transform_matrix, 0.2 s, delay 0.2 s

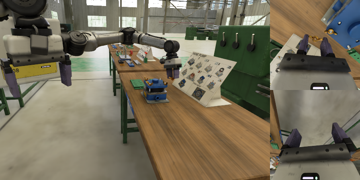R 519 -77 1131, 0 0 -100, 0 -100 0, 94. L 391 656 983, 23 -8 -97, -96 14 -24, 38. Camera 911 -175 1256, -66 66 -36, 70 72 2
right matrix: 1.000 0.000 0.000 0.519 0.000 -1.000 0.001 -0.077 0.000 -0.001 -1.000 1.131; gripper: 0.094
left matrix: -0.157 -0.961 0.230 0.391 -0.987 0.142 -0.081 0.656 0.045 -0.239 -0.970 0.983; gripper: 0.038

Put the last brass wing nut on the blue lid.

right matrix: 1.000 0.001 0.000 0.519 0.001 -1.000 0.000 -0.077 0.000 0.000 -1.000 1.131
left matrix: 0.001 -0.980 0.197 0.319 -0.831 -0.111 -0.546 0.684 0.557 -0.163 -0.814 0.990; gripper: 0.029
